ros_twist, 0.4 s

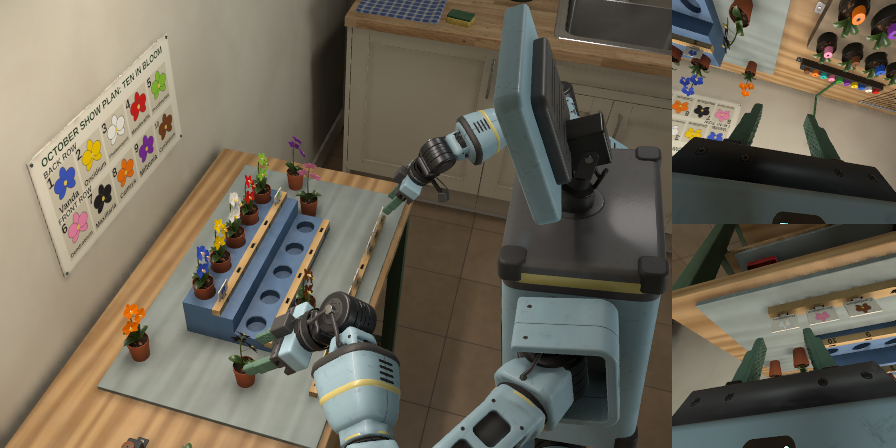R 413 -437 920, 51 -1 -86, 0 100 -1, 53. L 491 287 1131, 75 5 -66, -7 100 0, 59. Base. Camera 155 993 2124, 20 -72 -66, -96 -29 2

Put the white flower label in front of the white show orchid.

right_twist: {linear: {x: 0.021, y: 0.004, z: -0.061}, angular: {x: 0.00, y: 0.00, z: 0.00}}
right_gripper: {position: 0.053}
left_twist: {linear: {x: 0.000, y: 0.000, z: 0.000}, angular: {x: 0.00, y: 0.00, z: 0.00}}
left_gripper: {position: 0.059}
cmd_vel: {linear: {x: 0.000, y: 0.000}, angular: {z: 0.000}}
